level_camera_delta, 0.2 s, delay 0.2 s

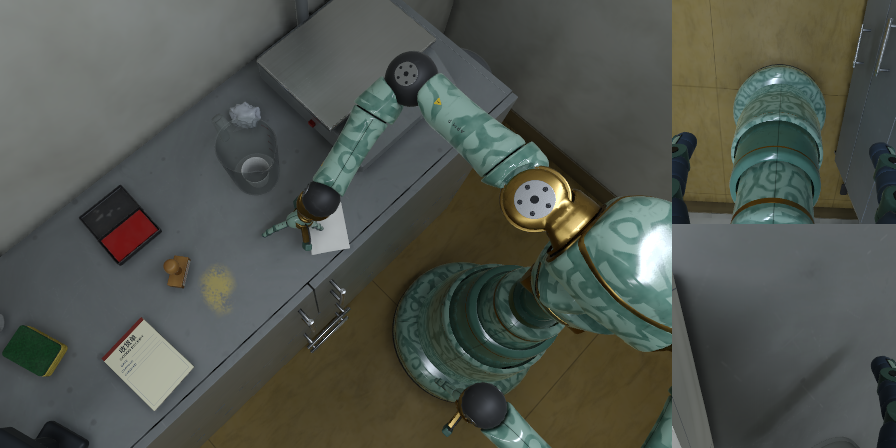R -94 987 295, -41 91 -9, -88 -42 -20, 83, tips 0 -69 83, 0 49 97. L 230 989 -32, 0 100 0, -69 0 72, 83, tips 0 50 96, 0 -49 97. Camera 1015, 0 95 30, 100 0 0

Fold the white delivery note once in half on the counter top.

R504500501502503492500t500519513i500500500 L500500500500500500500
